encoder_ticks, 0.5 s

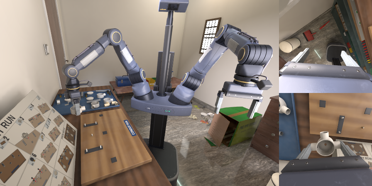R joints 7 31 -34 86 0 56 8, 442 -472 109, 0 0 -100, 68 73 -1, 93. L joints 2 21 -1 84 -20 75 3, 485 299 236, 0 0 -100, 0 -100 0, 110. Torso joints 533. Base. Camera 1002 16 478, -91 -19 -36, -22 98 4
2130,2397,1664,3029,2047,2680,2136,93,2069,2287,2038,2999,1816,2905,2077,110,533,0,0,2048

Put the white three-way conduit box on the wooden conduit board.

1969,2462,1660,3010,2056,2695,2385,84,2069,2287,2038,2999,1816,2905,2077,110,533,0,0,2048
